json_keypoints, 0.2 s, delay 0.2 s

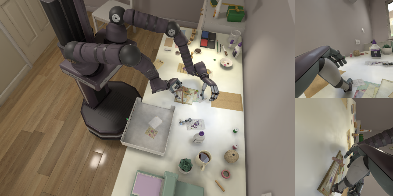R 580 143 34, 68 23 -69, -32 95 0, 65, tips 15 -13 139, 15 97 141, 7 35 80, -9 32 70, -22 31 63. L 772 188 32, 32 -73 -61, -76 18 -62, 52, tips 15 -8 136, 21 -75 141, 4 -75 141, -12 -75 136, -28 -77 121. Camera 786 -651 1131, -28 48 -83, 86 52 0
{"right": {"points": [498.4, 115.5, 117.1, 593.6, 103.1, 33.6, 566.8, 183.4, 33.9], "thumb": [14.7, -13.4, 139.4], "index": [14.9, 97.1, 140.7], "middle": [6.7, 35.2, 79.9], "ring": [-8.7, 31.8, 69.9], "little": [-22.3, 31.2, 62.7]}, "left": {"points": [733.7, 275.7, 104.7, 745.1, 195.0, 9.7, 799.7, 181.8, 54.6], "thumb": [15.2, -7.7, 136.5], "index": [21.0, -74.6, 140.5], "middle": [4.1, -74.8, 140.6], "ring": [-12.4, -75.1, 136.1], "little": [-27.7, -77.1, 121.1]}}

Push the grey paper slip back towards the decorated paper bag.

{"right": {"points": [567.3, 125.1, 122.9, 660.6, 88.0, 44.8, 646.0, 170.3, 33.8], "thumb": [14.6, -13.2, 139.3], "index": [14.9, 96.7, 140.6], "middle": [6.7, 35.3, 80.0], "ring": [-8.8, 31.7, 69.9], "little": [-22.4, 31.2, 62.8]}, "left": {"points": [732.1, 275.5, 101.0, 740.6, 195.5, 3.3, 801.9, 181.0, 53.8], "thumb": [13.1, 1.0, 136.3], "index": [20.9, -74.9, 140.5], "middle": [4.1, -74.9, 140.8], "ring": [-12.4, -75.2, 136.1], "little": [-27.6, -77.3, 121.1]}}
